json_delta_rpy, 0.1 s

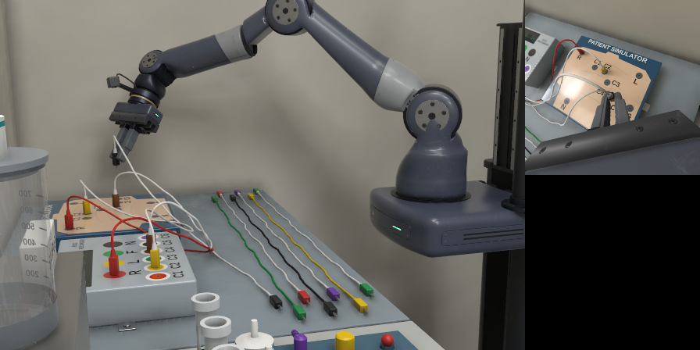R 691 -228 1006, 45 38 -81, 66 -75 2, 11. Base. Camera 718 1205 1237, -23 -95 -20, -97 24 -2

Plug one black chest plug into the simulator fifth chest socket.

{"arm": {"position": {"x": 0.4, "y": -0.2, "z": -14.4}, "grip": 0.00}}
